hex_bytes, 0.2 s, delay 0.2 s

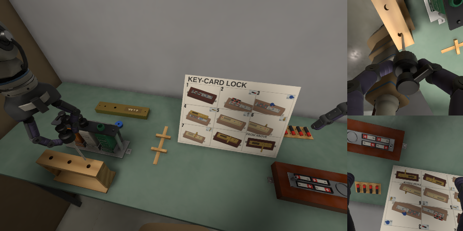R 371 259 198, 0 100 0, -100 0 5, 126, tips 0 -74 146, 0 74 147. L -275 342 232, 9 99 -5, 56 0 83, 26, tips 0 22 145, 0 -20 146. Base. Head 3 49. Camera 633, 0 75 66, 100 0 0

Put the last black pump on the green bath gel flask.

8008008008008008000008008008008008008008198B27DF79C7FA40DE85800800800800800800800800800800800
